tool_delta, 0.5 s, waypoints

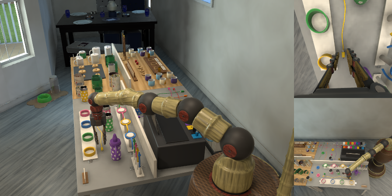R -296 1042 1435, 2 100 -4, 97 -1 22, 28. Base. Camera 1102, -1 47 89, 100 1 0

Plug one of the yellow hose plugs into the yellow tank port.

R500499508501501500500 B500500500
